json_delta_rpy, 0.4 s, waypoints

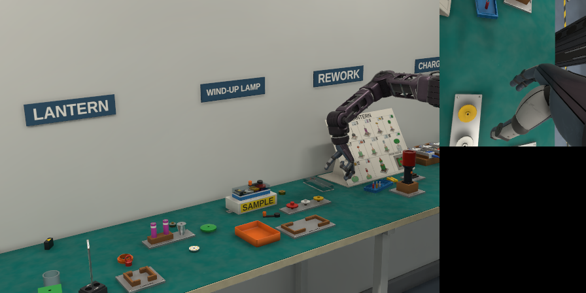R 326 -405 132, 47 -9 -88, -84 27 -48, 69, tips 13 -2 105, 20 80 106, 5 81 105, -8 34 56, -18 33 50. Base. Camera 1146 1350 737, -20 -95 -25, -98 22 -3

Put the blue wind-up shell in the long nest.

{"arm": {"position": {"x": -120.3, "y": -43.5, "z": -13.5}, "rotation": {"roll": 0.0, "pitch": 14.4, "yaw": -21.6}, "thumb": {"thumb_x": 0.1, "thumb_y": 0.1, "thumb_z": -0.1}, "index": {"index_x": 0.0, "index_y": 0.8, "index_z": -0.1}, "middle": {"middle_x": 0.0, "middle_y": -0.4, "middle_z": -0.1}, "ring": {"ring_x": -0.4, "ring_y": 0.1, "ring_z": 0.2}, "little": {"little_x": 0.1, "little_y": 0.1, "little_z": 0.0}}}
